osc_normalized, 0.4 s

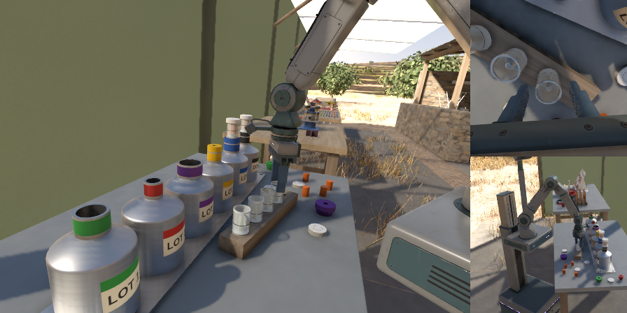R 467 161 92, 1 0 -100, 87 -49 1, 56. Base. Camera 16 622 338, 79 -55 -27, -56 -83 6

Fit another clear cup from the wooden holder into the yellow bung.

[0.001, 0.000, -0.069, 0.000, 0.000, 0.000, -0.02, 0.000, 0.000, 0.000]
